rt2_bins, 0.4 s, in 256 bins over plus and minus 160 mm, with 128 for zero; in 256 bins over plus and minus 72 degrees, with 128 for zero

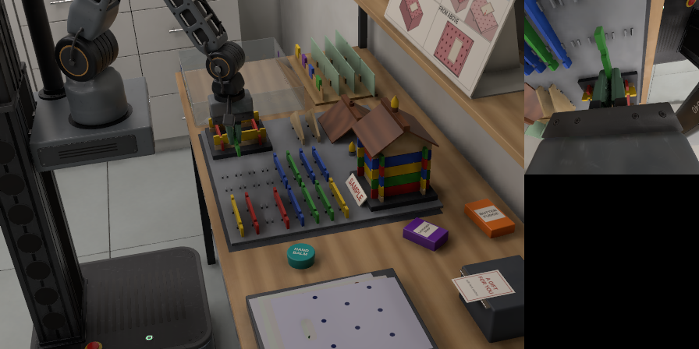R 367 -185 93, 0 -1 -100, -100 -1 0, 5. Base. Camera 224 -1614 890, 12 84 -53, 98 -18 -7

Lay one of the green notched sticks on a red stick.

0 170 204 129 128 128 128 254 128 128 128
